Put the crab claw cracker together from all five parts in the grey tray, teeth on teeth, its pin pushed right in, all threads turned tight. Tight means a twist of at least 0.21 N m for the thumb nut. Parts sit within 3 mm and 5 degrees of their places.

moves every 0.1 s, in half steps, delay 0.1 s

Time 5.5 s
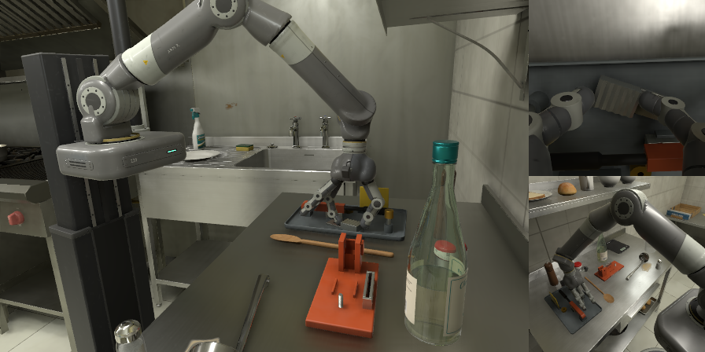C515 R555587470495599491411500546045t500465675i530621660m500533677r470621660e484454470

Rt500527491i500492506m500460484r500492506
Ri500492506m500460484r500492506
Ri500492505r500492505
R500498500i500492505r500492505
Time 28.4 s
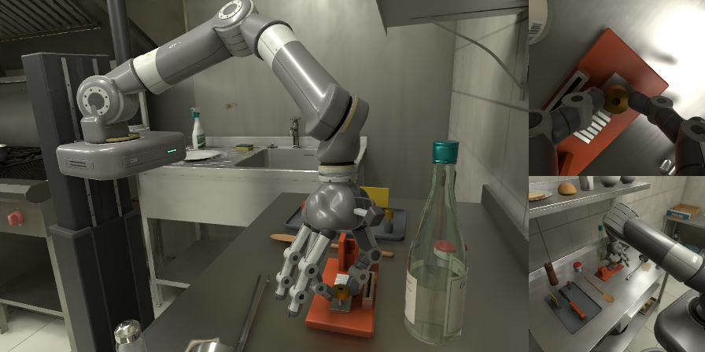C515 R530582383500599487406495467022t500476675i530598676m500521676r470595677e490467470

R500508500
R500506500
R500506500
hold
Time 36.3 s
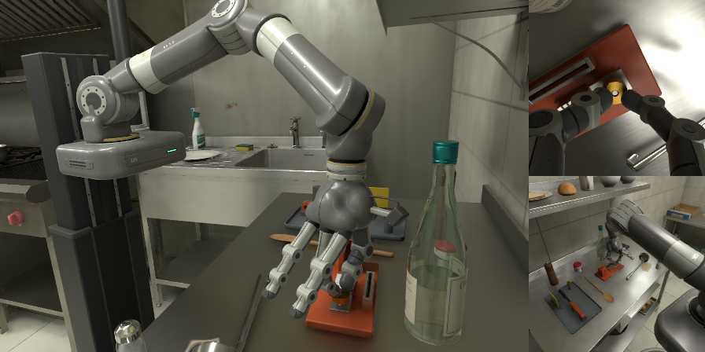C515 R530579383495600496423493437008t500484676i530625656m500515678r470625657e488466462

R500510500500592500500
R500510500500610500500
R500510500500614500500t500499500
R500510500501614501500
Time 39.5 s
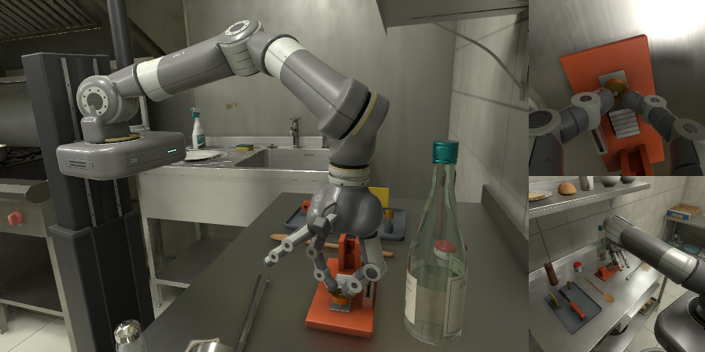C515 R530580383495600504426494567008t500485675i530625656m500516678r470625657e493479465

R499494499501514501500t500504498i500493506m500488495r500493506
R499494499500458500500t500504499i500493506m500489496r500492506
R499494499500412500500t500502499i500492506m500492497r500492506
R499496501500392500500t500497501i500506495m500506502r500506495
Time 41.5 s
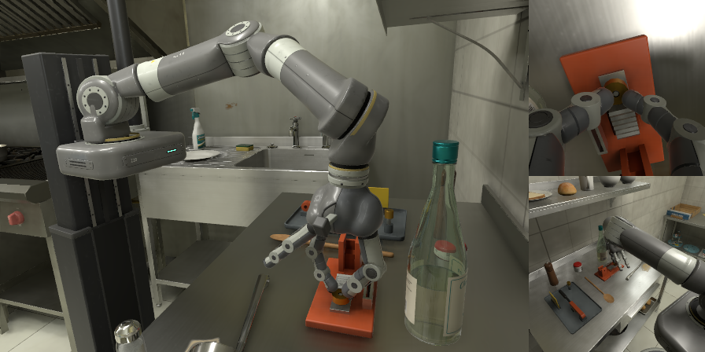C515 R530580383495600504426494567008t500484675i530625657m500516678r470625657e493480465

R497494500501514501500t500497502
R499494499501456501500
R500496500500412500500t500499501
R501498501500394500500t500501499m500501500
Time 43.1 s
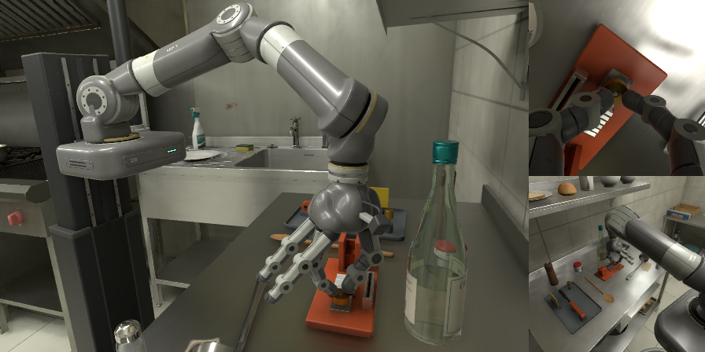C515 R530580383493600499401493487008t500484675i530625657m500515678r470625657e491472463

R499510499500614500500t500498502
R499510499501612501500t500497502m500498500
R499508499501606501500e513542507
R497502500501566501500
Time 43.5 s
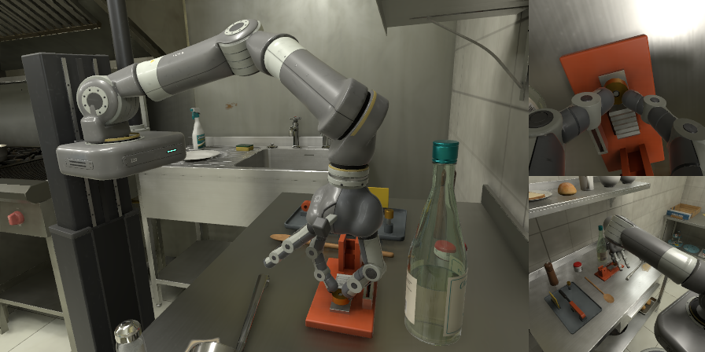C515 R530580383495600504426494567007t500485675i530625657m500516679r470625657e493479464

R497496500500514503500t500496502m500497499
R499494499499456501500m500498499
R500496500500412500500m500500499
R501498501501394501500t500501499m500501500
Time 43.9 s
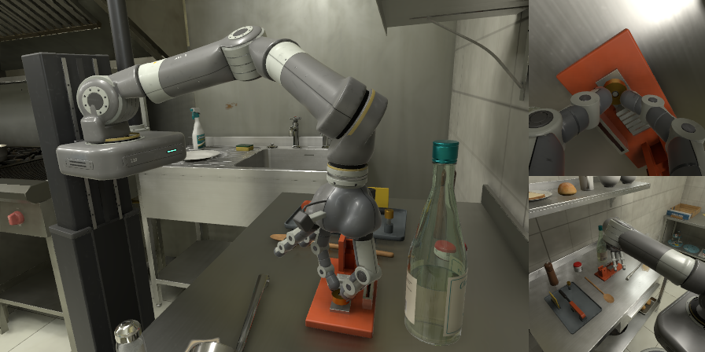C515 R529579383495600505435493576008t500482677i530625657m500513678r470625657e494480465

R501500501501390501500
R500498500500390500500
R500498500500390500500
R500500503500390500500
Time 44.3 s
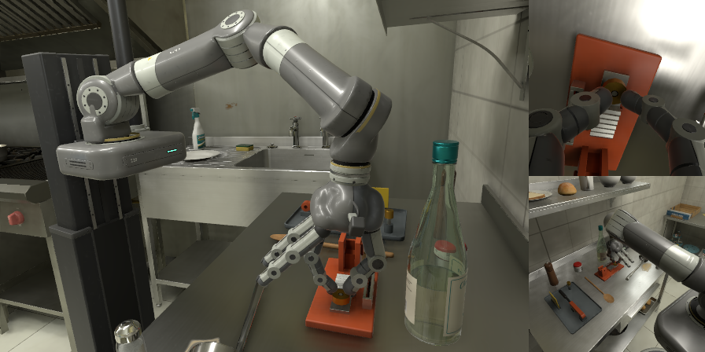C515 R529579383493600500400493501008t500483676i530625657m500514678r470625657e491473463

R499504501500398500500e487470493
R500502500500438500500
hold
R500500500
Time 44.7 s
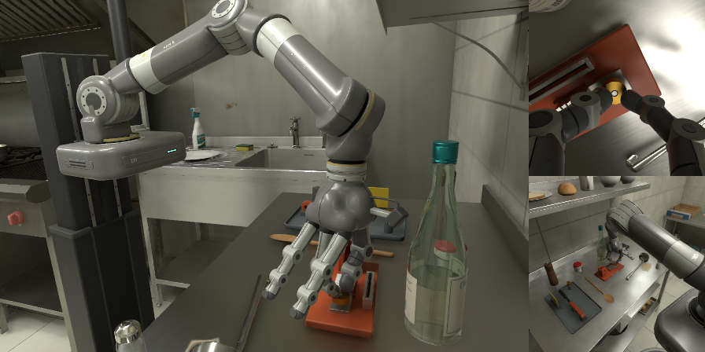C515 R530579383494600495424492435007t500483676i530625657m500514678r470625657e488466462

hold
hold
R501504501
R501510501500508500500
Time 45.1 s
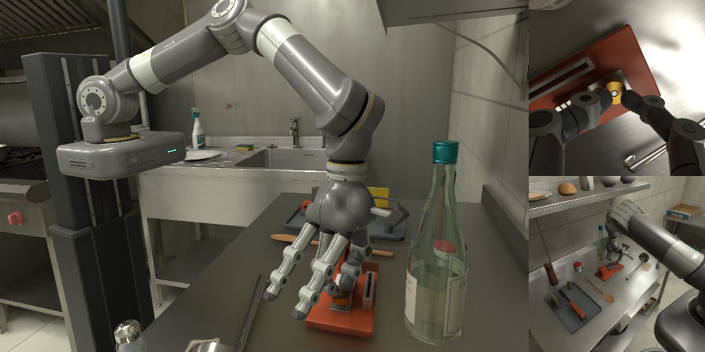C515 R530580383494600495423493436007t500483676i530625657m500514678r470625657e488466462

R500510500500548500500
R500510500500590500500
R500510500500608500500
R500510500500612500500
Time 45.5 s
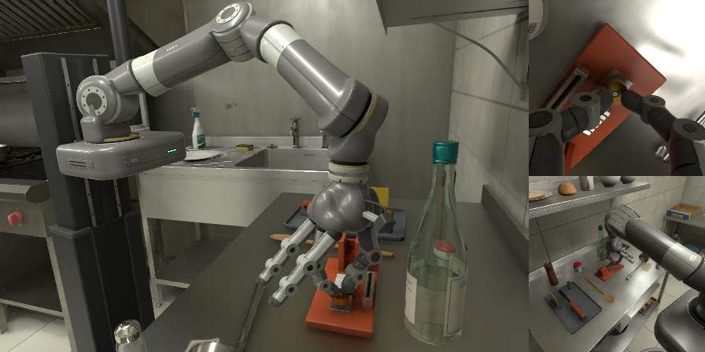C515 R530580383493600498403493477007t500484675i530625657m500515678r470625657e490470463

R500510500500612500500t500499501
R501510499500612500500
R500510500500612500500
R500508500500604500500t500498501
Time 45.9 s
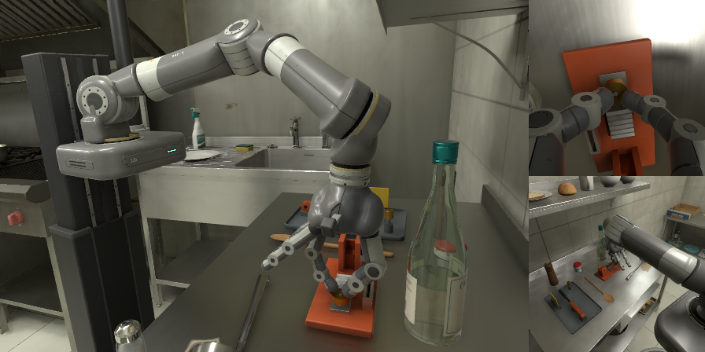C515 R530580383495600504427493568007t500484676i530625657m500515678r470625657e493480465

R500502500500562500500m500500501
R500496500500512500500
R500494500500456500500t500498501e499490496
R500496500501410499500t500499500
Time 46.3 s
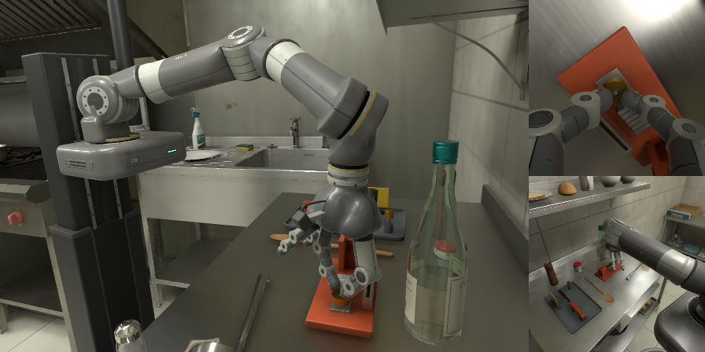C515 R530579383495600505435493576009t500483676i530625657m500515679r470625657e494480465

R500498500501392499500
R500498500500390500500t500501499m500499499
R500498500499390501500
R499500501500390500500
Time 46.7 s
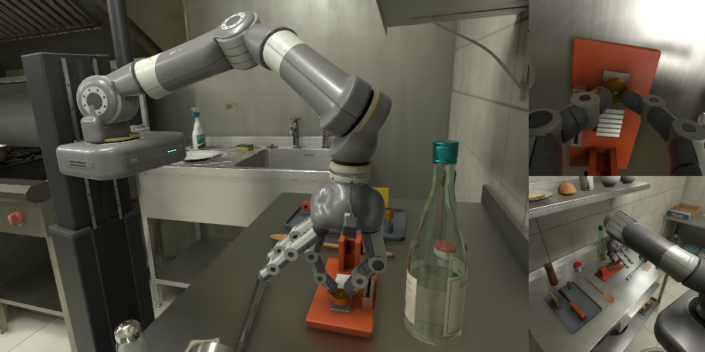C515 R530579383493600501401493512008t500483676i530625657m500514678r470625657e492475464

R499502501500392500500
R500504500500400500500e487472493
R501506501500438500500
R499510501500488500500
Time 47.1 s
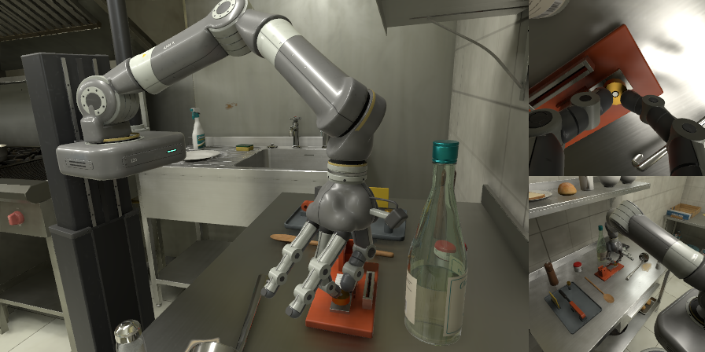C515 R530580383495600496421493438007t500484676i530625657m500514678r470625657e488467462

R500508500500546500500
R500510500500592500500m500501501
R500510500500612500500t500499501
R500510500501614501500
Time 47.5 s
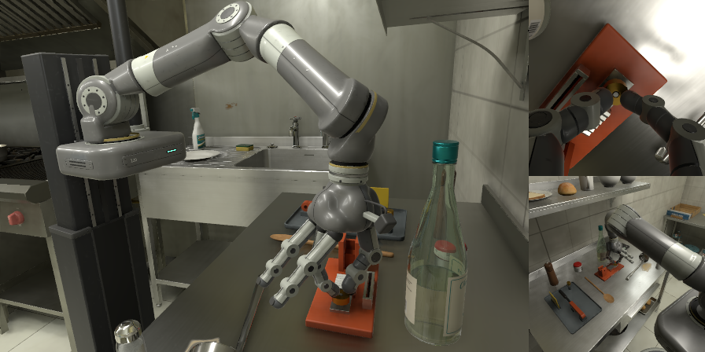C515 R530580383493600498403493476006t500484675i530625657m500514677r470625657e490470463

R500510500501614501500m500502501
R500510500500614500500
R499510501500612500500
R499508501500604500500m500502502
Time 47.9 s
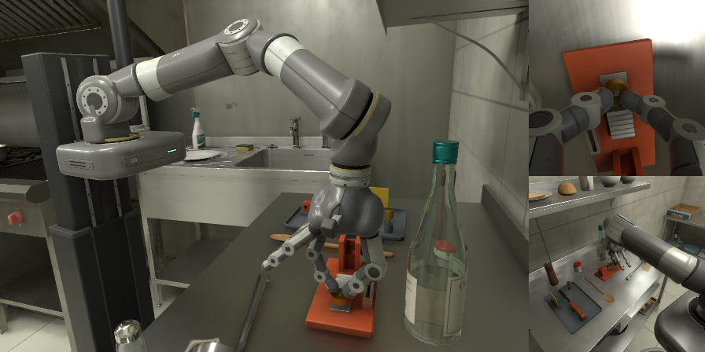C515 R530580383494600504419493559006t500484676i530625657m500514677r470625657e493478464

R500502500500564500500
R500496500500516500500t500498501
R501494501501458501500e497492500
R500496503501410501500t500500499
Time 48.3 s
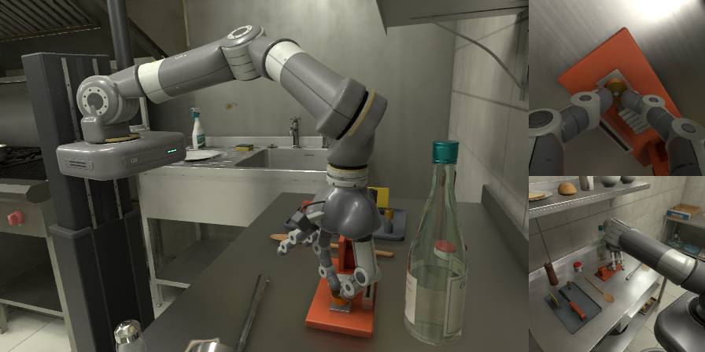C515 R530580383496600505442493581009t500483676i530625657m500515679r470625657e494481465

R501498501500392500500t500500499m500500499
R500498500500390500500m500499499
R500498500500390500500
R500500500500390500500
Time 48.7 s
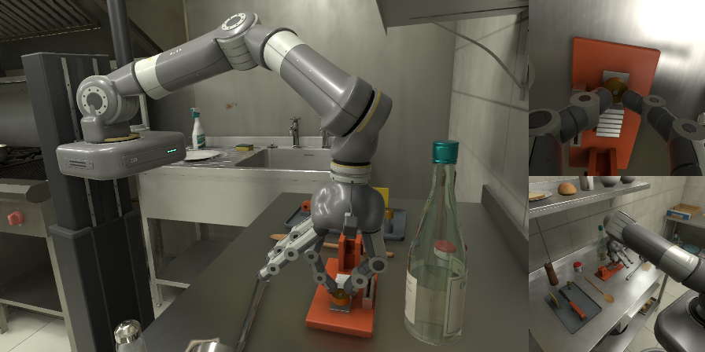C515 R530579383493600501401493512009t500483675i530625657m500515678r470625657e492475464

R499502501500392500500
R499504501500400500500
R500506500500438500500
R500508500500488500500
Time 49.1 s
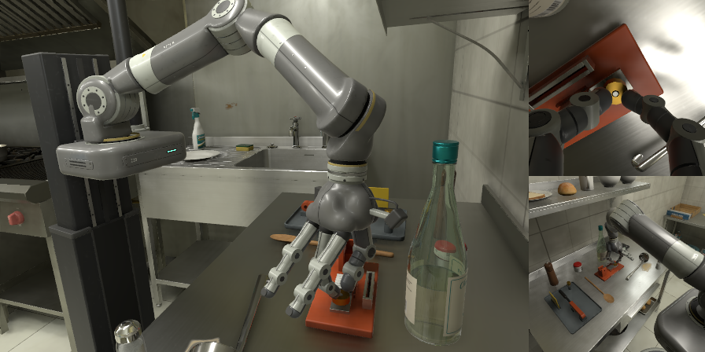C515 R530580383494600495422493438009t500483675i530625657m500515678r470625657e488466462

R500510500500546500500e513526510
R501510501500592500500e521544512
R501510501500610500500t500500501e520548511
R501510501501614499500e517546508
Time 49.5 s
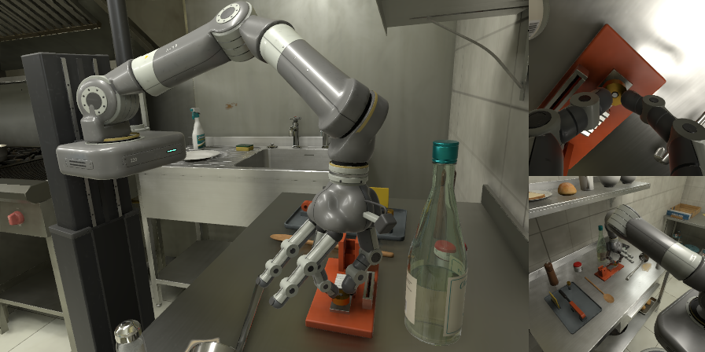C515 R530580383493600498403493476008t500483675i530625657m500514678r470625657e490470463

R501510501501614499500t500500501
R501510501500614500500
R501510501500614500500
R501508501500606500500
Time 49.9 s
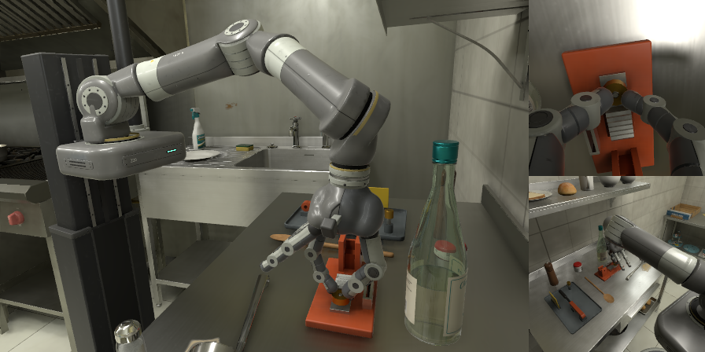C515 R530580383494600503419493559007t500484676i530625657m500515678r470625657e493478464

R501502501501564499500t500499501
R501496501501514499500
R501494501500458500500
R501496501500412500500
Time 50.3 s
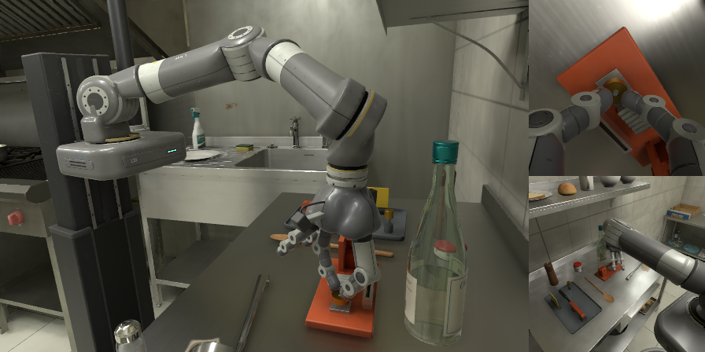C515 R530580383496600506442493581008t500483676i530625657m500515678r470625657e494481465

R501498501500392500500
R500498500500390500500t500500499
R499498499500390500500e490470496
R500500500500390500500
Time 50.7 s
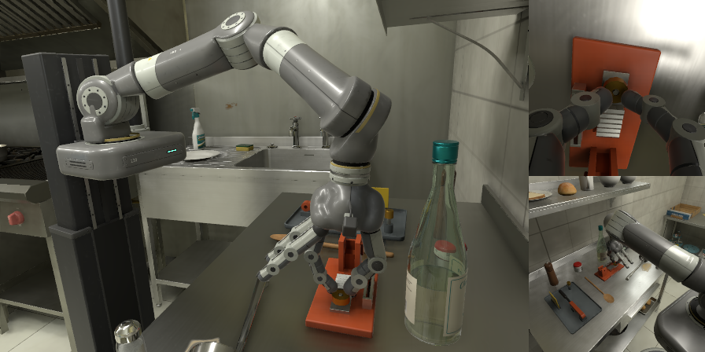C515 R530579383493600501401493512008t500483676i530625657m500515678r470625657e491474464

R501502501500390500500
R499504501500398500500
R497506500500440500500
R500508500500490500500
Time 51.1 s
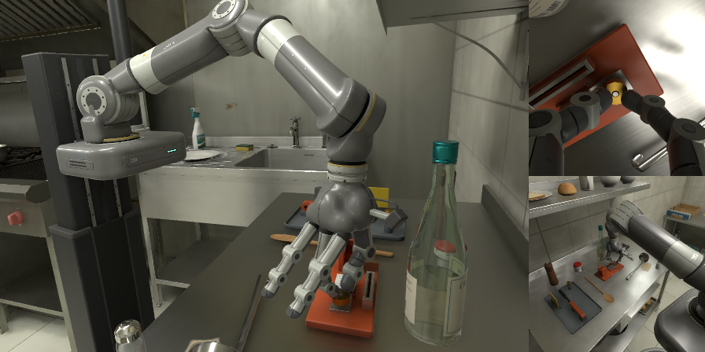C515 R530580383495600496423493437008t500483676i530625657m500514678r470625657e488466461

R501510501500546500500
R501510501500592500500
R501510501500610500500
R501510501500614500500t500500501
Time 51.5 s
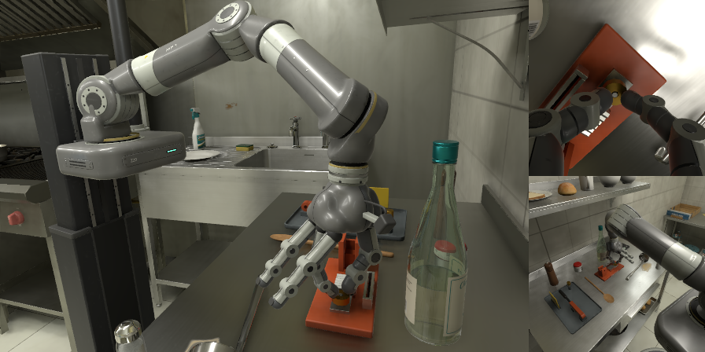C515 R530580383493600498403493477007t500483675i530625657m500514678r470625657e490470462

R500510500500614500500
R501510501500612500500
R500510500500612500500e514544505
R500510500501604499500e511538508
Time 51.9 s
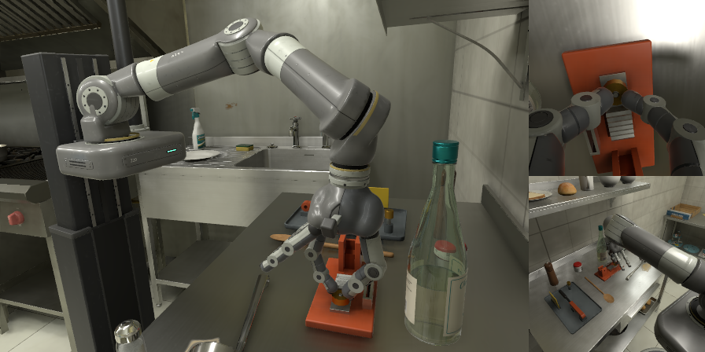C515 R530580383494600503419493559007t500484676i530625657m500515678r470625657e493478464

R501510501500564500500t500499501e509526503
R501510501500524500500t500498501e504514504
hold
hold
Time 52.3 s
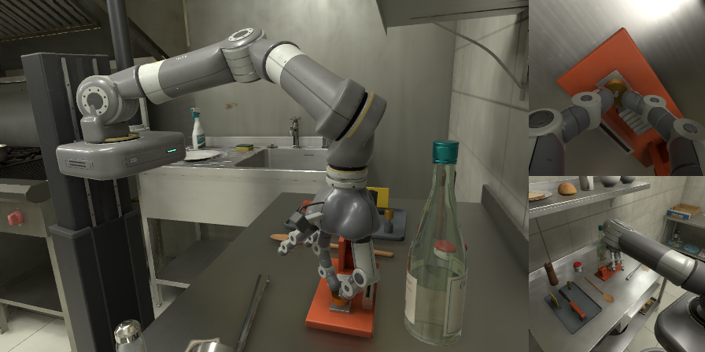C515 R530580383496600505448494585007t500484676i530625657m500515678r470625657e494482466

R501502501
R501496501501492501500
R500496500501452501500t500497501
R500496500500412500500t500499500
R501498501501394499500
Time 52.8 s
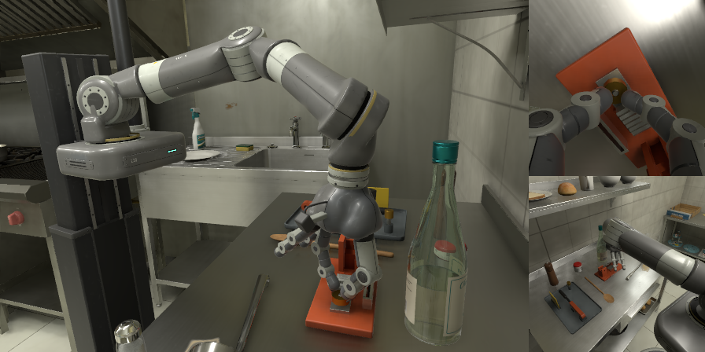C515 R529580383494600505428493569009t500482677i530625657m500515678r470625657e493479465

R500498503500390500500t500501499
R500498500500390500500
R500500500500392500500
R500502500500392500500
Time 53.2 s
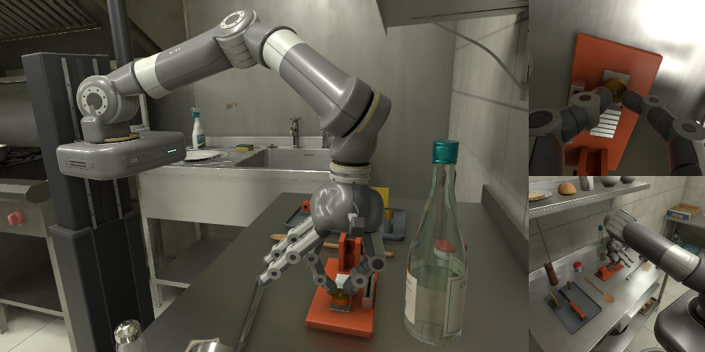C515 R530579383493600500400493501008t500483676i530625657m500515678r470625657e491473463

R499504501500398500500
R499506501500438500500
R500510500500490500500
R500510500500548500500e513526510
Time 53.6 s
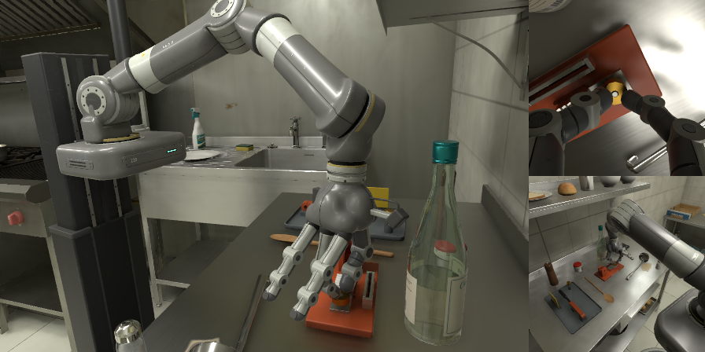C515 R530580383495600495423493436008t500484676i530625657m500514678r470625657e488466461

R500510500500592500500e521544515
R500512500500610500500
R500510500500614500500t500499501
R500510500500612500500
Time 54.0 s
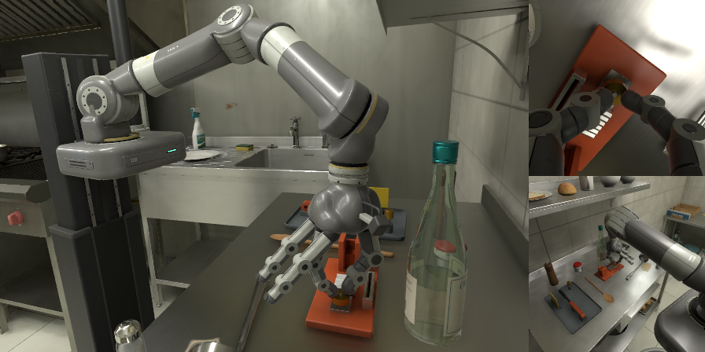C515 R529580383493600499401493487007t500484675i530625657m500514678r470625657e491472463

R500510500500612500500
R500510500500614500500
R501510499500606500500
R501504499500564500500t500498501
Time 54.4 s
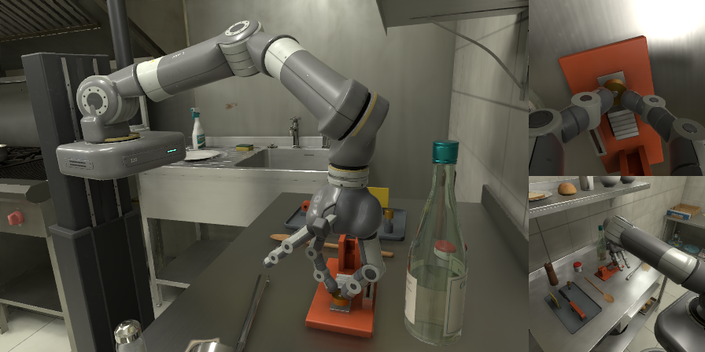C515 R529580383495600504426493567007t500484676i530625657m500514678r470625657e493480465

R500496500500514500500m500500501
R501496501501458501500
R501496501500412500500e494478492
R500496500501392499500t500500499
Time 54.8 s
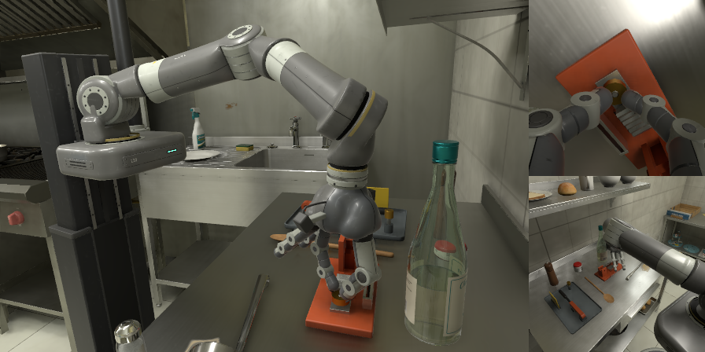C515 R530580383494600505428493569009t500483676i530625657m500515679r470625657e493479465

R499498501500390500500m500500499
R500498500500390500500t500501500
R500500500500390500500
R500502500500390500500
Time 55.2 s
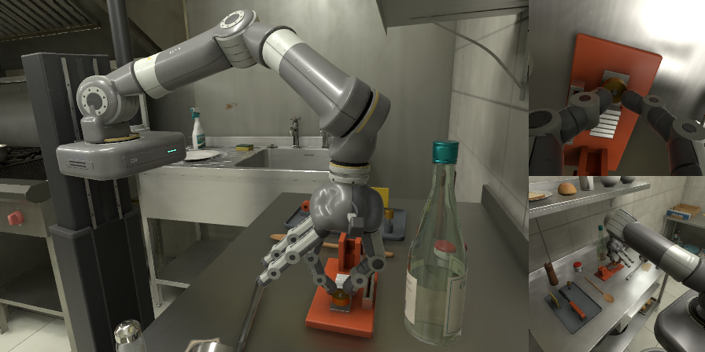C515 R529579383493600500400493501008t500483676i530625657m500515678r470625657e491473463

R499504501500400500500e487472493
R500506500500438500500
R500510500500488500500
R499512501500548500500
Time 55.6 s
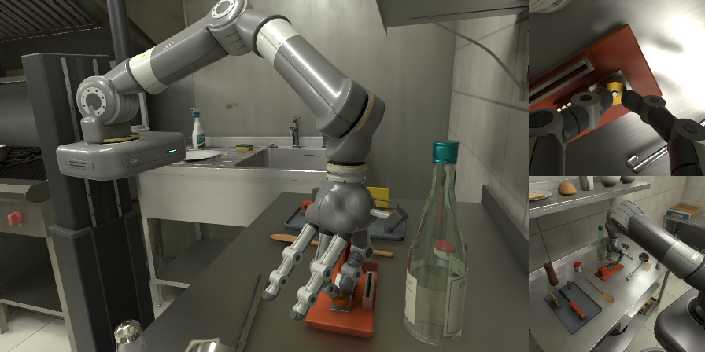C515 R530580383495600495424493436007t500484676i530625657m500515678r470625657e488467461

R499512499500594500500t500499500
R499512499500610503500
R499510499500612503500t500498501m500500501
R499510499500614500500t500498501
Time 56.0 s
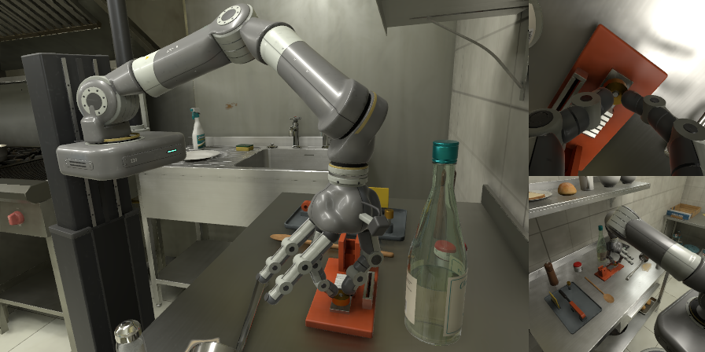C515 R530580383493600499401493487007t500484675i530625657m500515677r470625657e491472463

R499510499500614500500m500500501
R499510499500614500500t500498501
R500510500501606501500
R500504500501564501500
